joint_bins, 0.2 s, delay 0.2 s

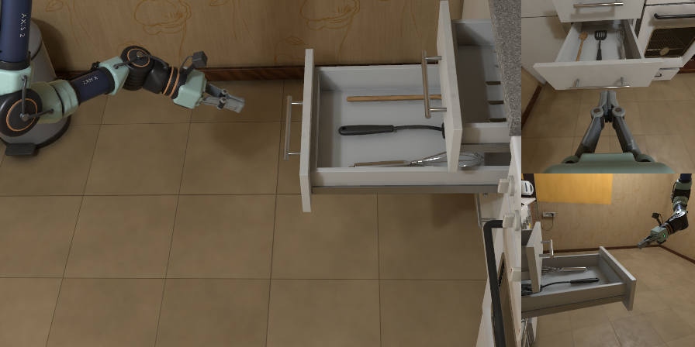R joints -51 -34 107 -66 -48 88, 273 86 141, 87 0 -49, 0 -100 0, 0. Torso joints 232. Base. Camera 534 -1203 1472, -11 63 -77, 99 6 -9

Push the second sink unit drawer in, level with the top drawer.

128 128 128 128 128 128 0 128 146 136 128
